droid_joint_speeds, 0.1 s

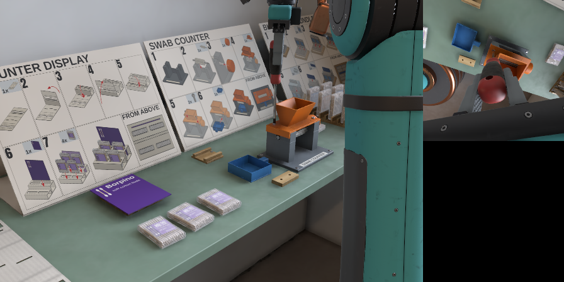R joints 34 8 82 0 89 105, 626 -382 256, 0 0 -100, 65 -76 0, 31. Camera -125 416 500, 72 -58 -39, -62 -78 0

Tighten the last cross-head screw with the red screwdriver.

[0.00, 0.00, 0.01, 0.01, -0.01, 2.02, 0.80]
